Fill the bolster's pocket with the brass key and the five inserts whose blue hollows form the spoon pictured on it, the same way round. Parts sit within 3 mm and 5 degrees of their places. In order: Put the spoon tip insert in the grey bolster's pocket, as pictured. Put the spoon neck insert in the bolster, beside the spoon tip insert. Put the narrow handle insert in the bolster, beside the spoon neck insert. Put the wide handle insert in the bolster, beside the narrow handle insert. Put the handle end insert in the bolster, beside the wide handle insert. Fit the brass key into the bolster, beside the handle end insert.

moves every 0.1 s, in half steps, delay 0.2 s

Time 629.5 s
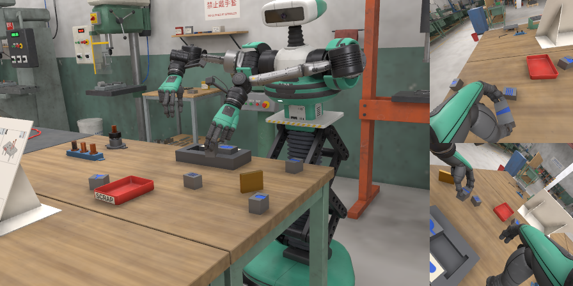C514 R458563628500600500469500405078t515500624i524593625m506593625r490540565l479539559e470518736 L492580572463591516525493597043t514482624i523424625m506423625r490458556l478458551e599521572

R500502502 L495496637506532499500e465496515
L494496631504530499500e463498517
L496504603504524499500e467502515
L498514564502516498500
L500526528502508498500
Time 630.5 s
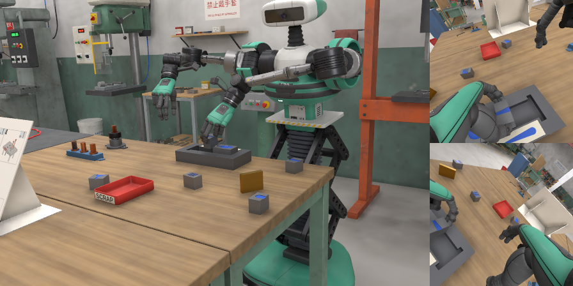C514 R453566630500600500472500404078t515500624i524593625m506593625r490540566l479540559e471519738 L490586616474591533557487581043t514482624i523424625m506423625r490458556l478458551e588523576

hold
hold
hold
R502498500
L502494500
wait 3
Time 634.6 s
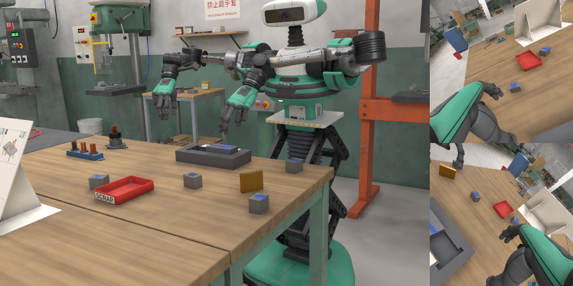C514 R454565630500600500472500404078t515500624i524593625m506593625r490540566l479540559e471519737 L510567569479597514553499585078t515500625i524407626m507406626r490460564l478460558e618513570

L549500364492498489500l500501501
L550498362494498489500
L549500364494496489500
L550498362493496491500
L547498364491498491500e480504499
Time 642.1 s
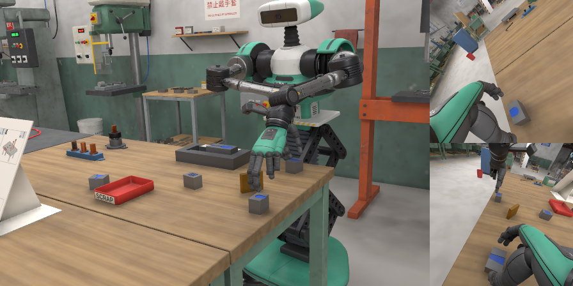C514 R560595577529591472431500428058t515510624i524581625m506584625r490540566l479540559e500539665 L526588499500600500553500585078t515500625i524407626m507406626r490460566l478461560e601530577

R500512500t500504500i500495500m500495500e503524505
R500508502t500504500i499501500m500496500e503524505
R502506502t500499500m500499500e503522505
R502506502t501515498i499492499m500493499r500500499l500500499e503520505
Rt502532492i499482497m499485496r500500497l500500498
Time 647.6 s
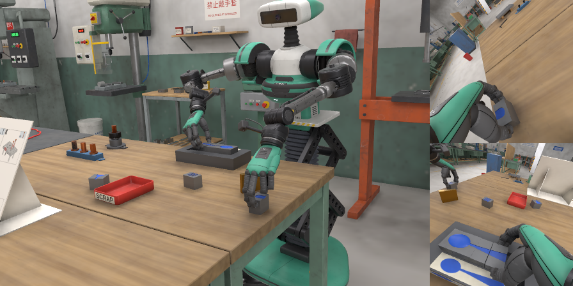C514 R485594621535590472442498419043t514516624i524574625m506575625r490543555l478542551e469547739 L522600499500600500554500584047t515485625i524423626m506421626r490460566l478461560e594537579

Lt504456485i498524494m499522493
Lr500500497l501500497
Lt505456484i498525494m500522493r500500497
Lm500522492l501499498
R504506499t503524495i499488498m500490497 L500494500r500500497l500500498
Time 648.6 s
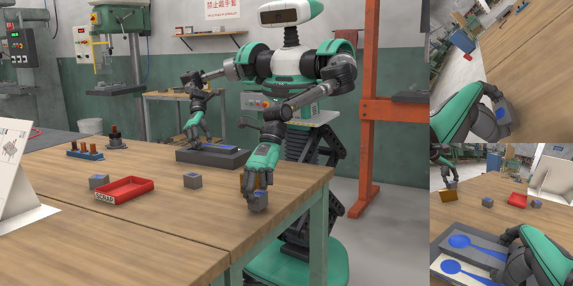C514 R485594621535590473441498419048t513513624i524576626m506576625r490543555l478542551e469547739 L521597501500600500555500584043t515482624i524424626m507423625r490459558l479461553e595535578

R454392537507494509500t501494500i500508500m500508500r500498504l500499503 L452418628e527442498
R422380563514488516500t501490500i500512500m500513500r500499503 L449448634502500498500e510456502
R396388583517484521500t501488500i500515500m500515500r500498506l501498506 L451480634505500497500r500498499l500499499e493476503
R387406592517482523500i500509500m500509500r500499504 L449490634e481484505
R384438595516482525500t500496500m500503500l500500503 L447492634505502497500e468484509
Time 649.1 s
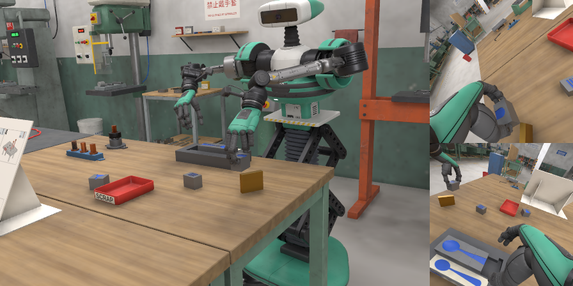C514 R474572630528594479446498416067t515506624i524587626m506588625r490542559l478541554e469538744 L511579529501600502554498584043t515482624i524424626m507423625r490458556l478460552e604520576

R384468595516482527500r500500502l500500502 L449494634505502497500e460484512
R388492594516482527500r500500502l500500502 L449494632505500497500e455486515
R391502590514482524500t500501500r500500502 L449494632504500499500e444484520
R410508575511484522500r500500502 L449494632504500499500e438486525
R439518553508490515500 L451498632505500497500e435492528
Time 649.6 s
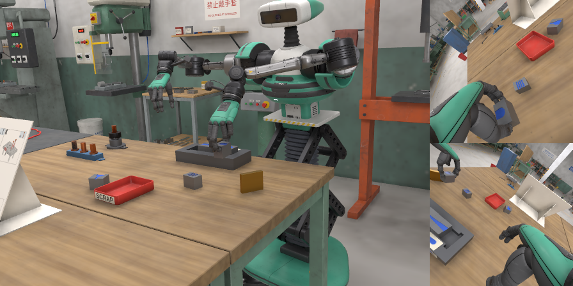C514 R445561653509599495460499408079t515499624i524593626m506594625r490541564l478539559e473531757 L499579562504600505554494584043t515482624i524424626m507423625r490457556l478459551e597517579

R469520528505494509500 L449494632504500499500e432492534
R490514511r500500501 L452496630504502499500e425494541
L450492630504502499500e426494547
L452496630505500497500e425496555
L454496628505500497500e424502561
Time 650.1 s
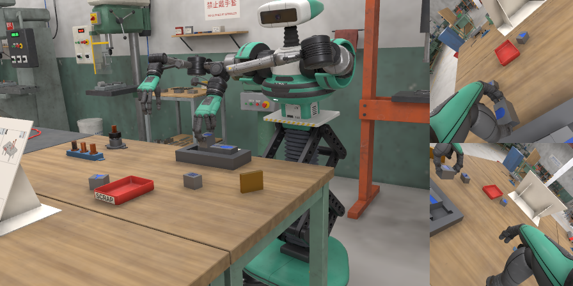C514 R434565663501600500467500406078t515500624i524593626m506594625r490540566l478540559e475531761 L486578595505600508555490583043t515482624i524424626m507423625r490457556l478459551e581514587

L455494623e432506562
L465502598e445508554
L476514561502500500500e464512537
L490524527e481510519
L497528508t506456483l500499500
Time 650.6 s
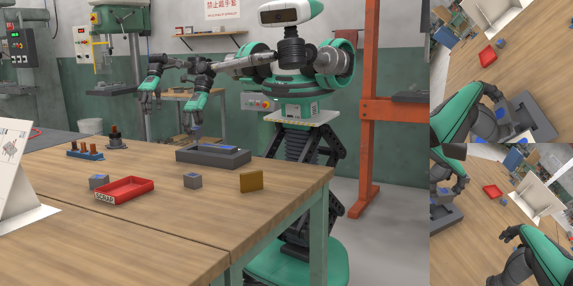C514 R434565663501600500466500406078t515500624i524593626m506594625r490540566l478540559e475531761 L475579624507599511555487583043t515482624i524424626m507423625r490457556l478459551e563515601

L502520500
L502508500
hold
hold
hold
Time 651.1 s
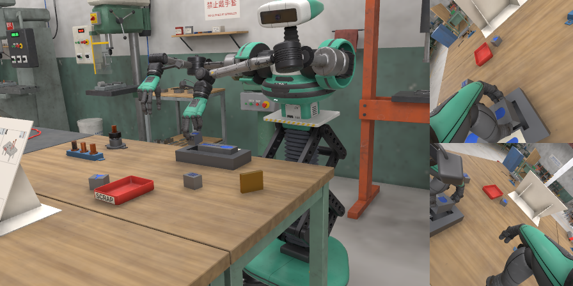C514 R434565663500600500466500406078t515500624i524593626m506594625r490540566l478540559e475531761 L475585626507599511555486583043t516482624i524424626m507424625r490457556l478458551e560517604

L506502501502502500500
L510510502
L510514502
L506514501
L502510500
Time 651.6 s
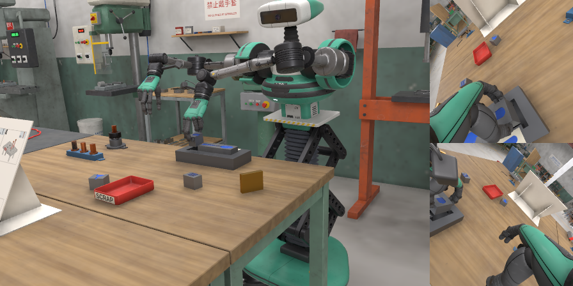C514 R434565663500600500466500406078t515500624i524593626m506594625r490540566l478540559e475531761 L476586626507599512555486582043t516482624i524424626m507424625r490457556l478458551e561518603

L500508498
L499504496
L499502494498500502500
L502502498493500505500
L506504503489500508500
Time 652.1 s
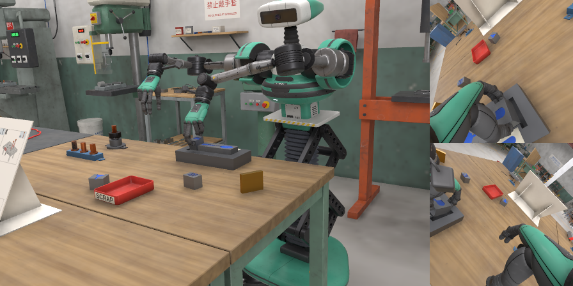C514 R434565663500600500466500406078t515500624i524593626m506594625r490540566l478540559e475531761 L476590626507599512555486582043t516482624i524424626m507424625r490457556l478458551e561520602

L507508505486500510500
L507512505486500510500
L508512503491500507500
L506510501
L506506499
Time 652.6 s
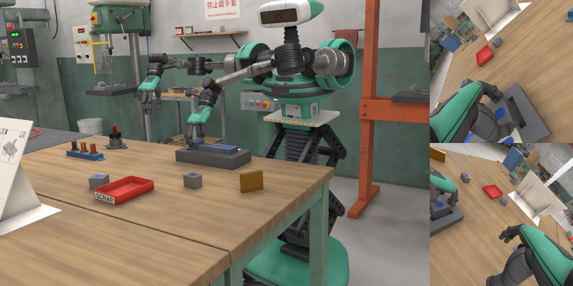C514 R434565663500600500466500406078t515500624i524593626m506594625r490540566l478540559e475531761 L477593626500600503556498583043t516482624i524424626m507424625r490457556l478458551e561519602

L507504497
hold
hold
hold
hold
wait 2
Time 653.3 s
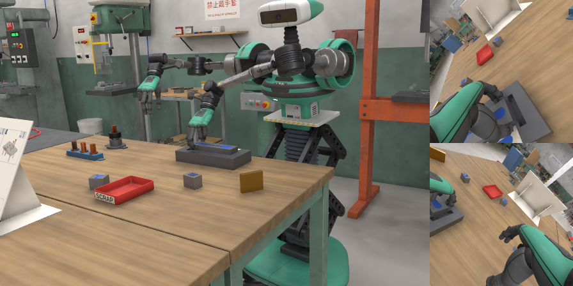C514 R434565663500600500466500406078t515500624i524593626m506594625r490540566l478540559e475531761 L478594626500600502556498583043t516482624i524424626m507424625r490457556l478458551e561520602

L504494501
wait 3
L502500500t502476494i498513497m499511497
Lt499500500i500501500m500501500
L504490501t500501500i500499500m500499500e500490502
L504472499t500501500i500499500m500499500e504482499
L507448491t500501500i500498500m500499500e513468492
L514434478500504500500t500502500i500498500m500498500
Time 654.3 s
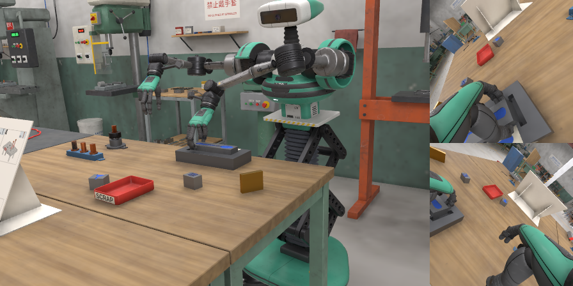C514 R434565663500600500466500406078t515500624i524593626m506594625r490540566l478540559e475531761 L478594626500600502556499583048t516485625i524422626m507422626r490457556l478458551e561520602

L527444443500510500500t500508500i500493500m500492500r500502504l501502503
L544464412500516500500t500511500i500488500m500487500r500501503l500501503
L556486385500520498500t499514500i499485500m500484500r500502507l500501503e592486429
L561494378500522500500t499515500i499484500m499483500r500501504l501503503e601494433
L564500374500522500500t499513499m499486499r500500504l501502504e608498440
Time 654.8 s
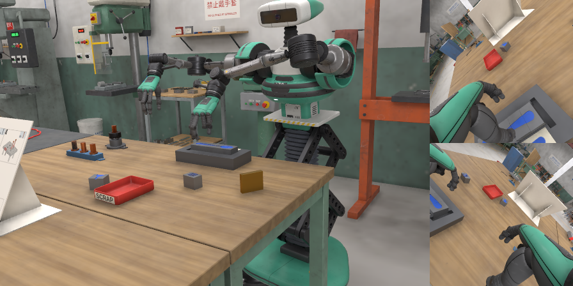C514 R434565663501600500466500406078t515500624i524593626m506594625r490540566l478540559e475531761 L484582613500600502562499578067t516494625i524411626m507411626r490458559l478459553e571513594

L564500376500522500500t500508499i500494499m500493500r500500502e607506450
L564500376500522500500m500499500r500500502e605510460
L562500376498522500500r500500502l500500502e600516469
L562500374498522500500r500500502e594514478
L562500374500522500500r500501501
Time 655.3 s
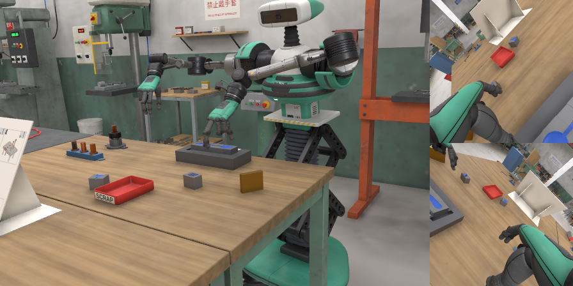C514 R434565663500600500466500406078t515500624i524593626m506594625r490540566l478540559e475531761 L500582582500600501576499565096t515510624i524397625m506396625r490459564l478461558e598513579

L564500374500524500500
L564502376500524500500
L559502382498522500500
L553508393498520500500e531518499
L538516423498514500500
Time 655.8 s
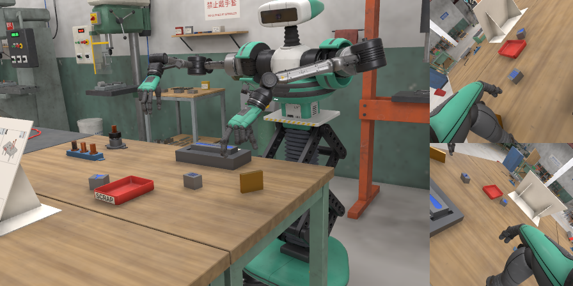C514 R434565663500600500466500406078t515500624i524593626m506594625r490540566l478540559e475530761 L515582550500600501587499549096t515510624i524397625m506396625r490460566l478461559e618518576

L523520455498508502500
L509516483
L503506494500502500500
L500498500
hold
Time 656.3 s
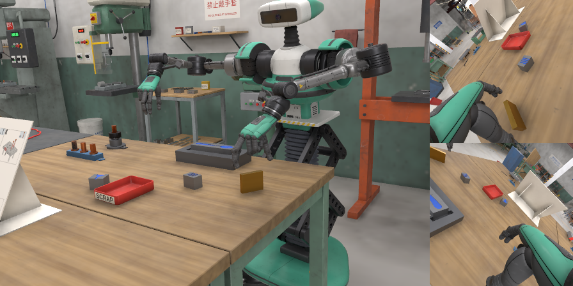C514 R434565663500600500466500406078t515500624i524593626m506594625r490540566l478540559e475531761 L522586536500600500591500541096t515510624i524397625m506396625r490460566l478461559e622522575

hold
Lm500501500
Li497499500m499517498
Lt500501500i494498499m498544485
Lt500502500i493498499m500554461
Li495498499m501537455
Lm502514468
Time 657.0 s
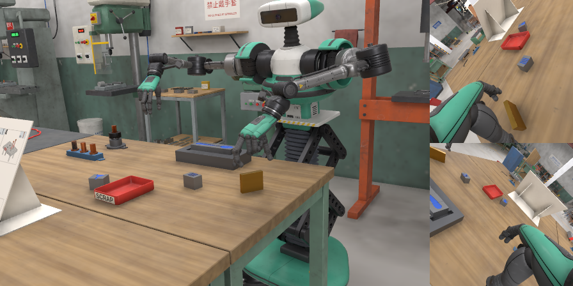C514 R434565663500600500466500406078t515500624i524593626m506594625r490540566l478540559e475531761 L522585536500600500591500540087t515510624i521397625m505419622r490460566l478461559e622522575

Lt500501500
Lt500501500m500501496
Lm500500498
L500502500t500494502i499503501
L496508497t500495501i499505501
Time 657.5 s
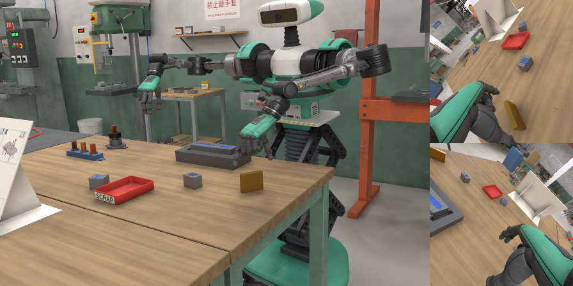C514 R434565663500600500466500406078t515500624i524593626m506594625r490540566l478540559e475531761 L522585536500600500591500540071t515512623i516395624m506457575r490460566l478461559e622522575

L494518497t500496501
L494528497t500495500i500506500
L494534497t500495500i501506500
L496534497t500495500i500506500
L498532498t500495500i500506500
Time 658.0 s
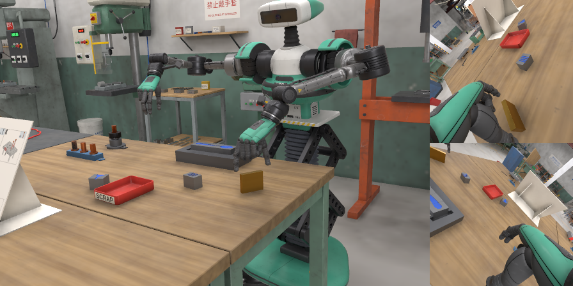C514 R434565663500600500466500406078t515500624i524593626m506594625r490540566l478540559e475531761 L521590536500600500591500540059t515505625i515403625m506456574r490460566l478461559e621524575

L500524500t500495500i500506500
L500518500t500495500i500506500
L500510500t500495500i500506500
L500506500t500495500i500501500
L502504500t500496500
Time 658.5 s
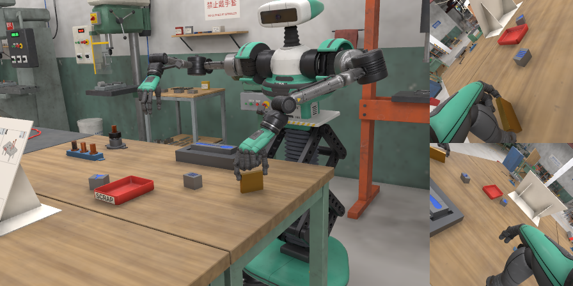C514 R434565663500600500466500406078t515500624i524593626m506594625r490540566l478540559e475531761 L521596535500600500591500540047t515497624i515412625m506456574r490460566l478461559e619527575

L502506502t500491500i501511500
Lt501474498i502529497m500500497r500500498l501499498
L500502500t503459492i504545490r500500497
Lt504455489i505547487m500500497r500500497l501499497
L502502500t504453488i506547486m500500497r500500497
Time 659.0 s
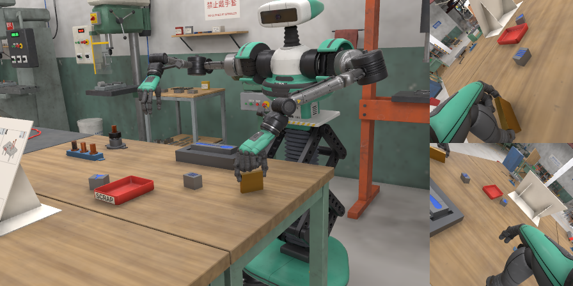C514 R434565663500600500466500406078t515500624i524593626m506594625r490540566l478540559e475531761 L521597535500600500591500540042t515493624i515414625m506456572r490460565l479461558e619527575

Lm500500497r500500497l500500498
L500496500500498500500m500500497r500500497l500500498
L500486502t502456488i508549486m500500497r500500497l500500498
L491460519500496500500e504472503
L475422545500494500500t502457489m500500497r500499497l500499498
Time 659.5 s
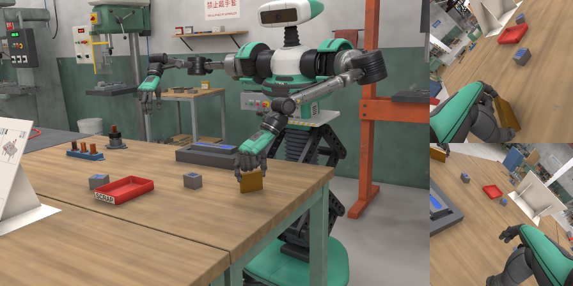C514 R434565663500600500466500406078t515500624i524593626m506594625r490540566l478540559e475531761 L521597535500600500591500541041t516490625i512413625m506456568r490460560l479460554e619527575

L457400580500488498500
L445402609501484494500
L436426624501480492500t505457489m500499498r500499499l500499499e452446509
L434456625503480494500e433452514
L436486626505480495500
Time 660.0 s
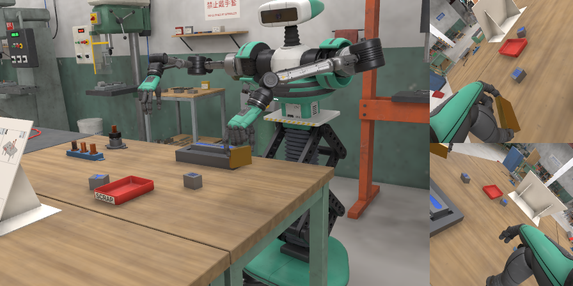C514 R434565663500600500466500406078t515500624i524593626m506594625r490540566l478540559e475530761 L512579552502600501587497549041t513491625i517413625m506456564r490459557l478459552e617518576

L434492625505480495500t506457489r499499499
L436494628503480494500e402480529
L436496628503480494500e403478538
L436496626505480495500e398484547
L436494626505480495500e400486555
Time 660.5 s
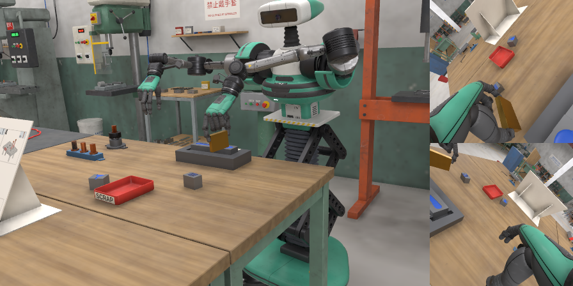C514 R434565663500600500466500406078t515500624i524593626m506594625r490540566l478540559e475531761 L496576584507600505577491563041t515491625i517413625m506455563r490458556l478458551e597510580

L438498626505480495500e397496565
L436494626505480497500e402502572
L439496622505480497500e409506579
Re500498500 L442494616504482499500e417522578
L456506590502486498500t505456489r500499500e434544559
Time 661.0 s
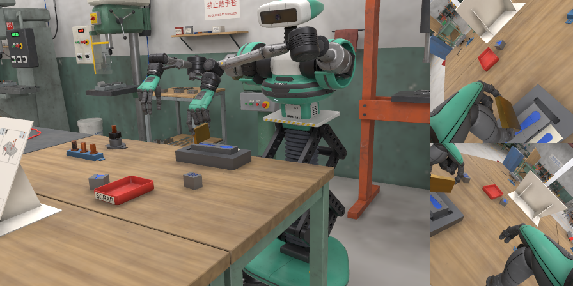C514 R434565663500600500466500406078t515500624i524593626m506594625r490540566l478540559e475531761 L480576616510599510564485575041t515491625i517413625m506455563r490458556l478458551e572508595

L473516557502492498500e458550534
L488526523e478548513
L497524508502498502500e492540499
L502522502e497530495
Le501518494
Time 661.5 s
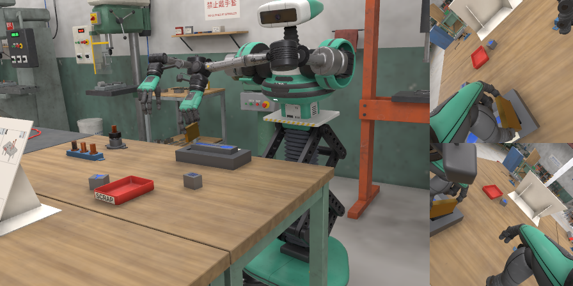C514 R434565663500600500466500406078t515500624i524593626m506594625r490540566l478540559e475531761 L472580632511598513557483580041t516491625i517413625m506455563r490457556l478458551e558516608

hold
hold
hold
L511500496500498498500t505456488
L519504493501494496500
L517510493e503516490
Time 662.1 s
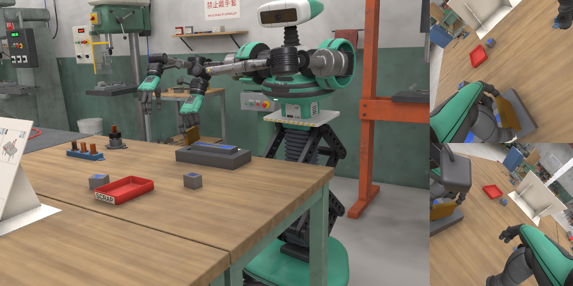C514 R434565663500600500466500406078t515500624i524593626m506594625r490540566l478540559e475531761 L472582632510599514557483580041t516491625i517413625m506455563r490457556l478458551e558521607

L509512495500498498500e503526492
L502512498502502498500e501530494
L500508500502504500500e503522494
L498506502502504502500e501518496
L495500503502504502500e500514500
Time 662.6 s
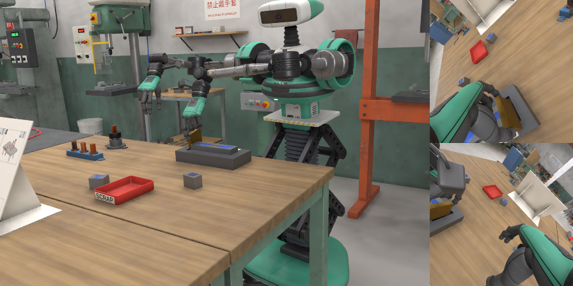C514 R434565663500600500466500406078t515500624i524593626m506594625r490540566l478540559e475530761 L475585631512598515555481582041t518491625i517413625m506455563r490457556l478458551e559525605

L492498499500504502500e498516502
L491496493e498514502
L490498486500498500500e500516502
L488496484500496500500e497514506
L490498488500492502500e495508507
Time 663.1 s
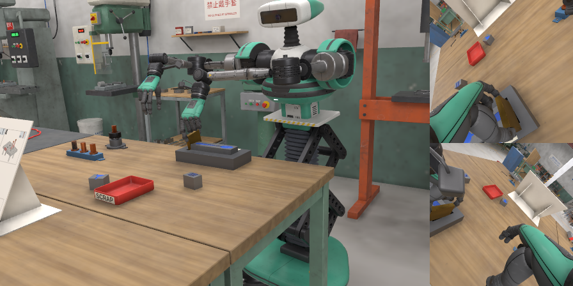C514 R434565663500600500466500406078t515500624i524593626m506594625r490540566l478540559e475531761 L473586631512598515558481580041t518491625i516413625m506455563r490457556l478458551e559530604

L495500495497488504500
L500502502491490507500
L505506507484494510500
L509512509482500511500e503512496
L511514510482504511500e507524493
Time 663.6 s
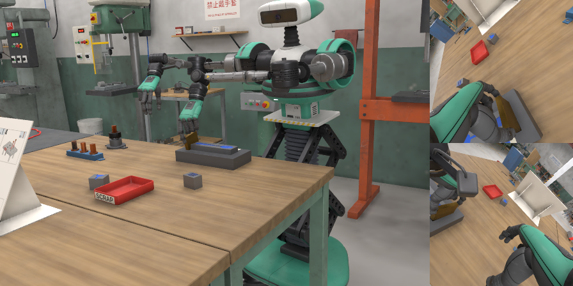C514 R434565663500600500466500406078t515500624i524593626m506594625r490540566l478540559e475531761 L471587628509599513552484584041t516491625i517413625m506455563r490457556l478458551e558532606

L509516505487506508500e507528493
L508514503493506505500e507522495
hold
hold
L502498500
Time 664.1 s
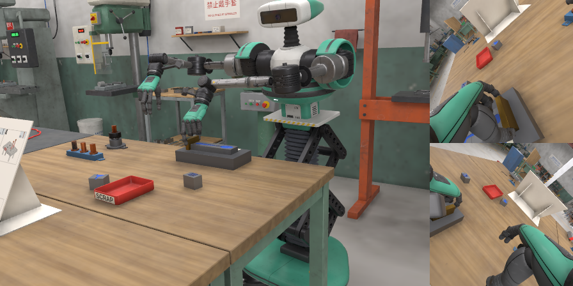C514 R434565663500600500466500406078t515500624i524593626m506594625r490540566l478540559e475531761 L473591629502600501555498583041t517491625i517413625m506455563r490457556l478458551e559536605

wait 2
L502502500t501477497i500527497
Lt499500500i500500501
L502490500t500501500i500499500
L504470499t500501500i501499500
L511432492t500501500i500499500
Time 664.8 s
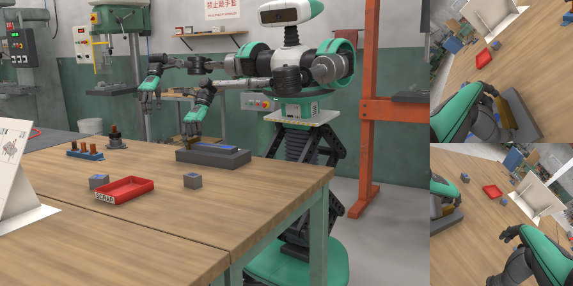C514 R434565663500600500466500406078t515500624i524593626m506594625r490540566l478540559e475530761 L473591629501600501556499583044t517492625i516411625m506455563r490457556l478458551e559537604

L527402480t500502500i500498500
L550384461t500509499i500493500m500501504r500502503l501502502e540446451
L568390450t499512500i499489500m500501506r500503504l501502503e556448442
L562418455t498514499i499487498m500500506r500502506l501502504
L541454470i499493498m500500506l500501505
